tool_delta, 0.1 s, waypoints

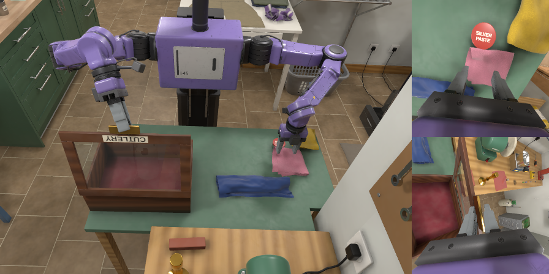R -191 542 533, 31 76 -58, 0 -61 -79, 20. L 352 859 737, 0 100 0, 100 0 0, 53. Base. Camera 931, 3 73 68, 100 -4 0

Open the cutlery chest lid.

R499506505501499500499 L500500500500500500500 B500500500
